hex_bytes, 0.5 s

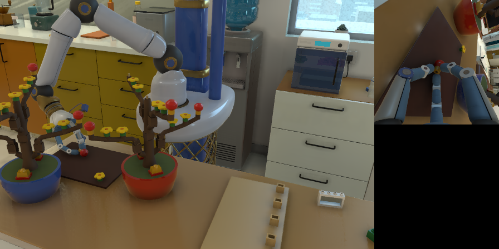R -349 556 997, 61 58 -54, -36 -41 -84, 15, tips 0 -14 146, 15 8 146, -14 8 146. Base. Camera 585, 1 42 91, 100 -1 0

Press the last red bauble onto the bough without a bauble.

7E57E57CE800800800F128008008008078047FF800800800800800800
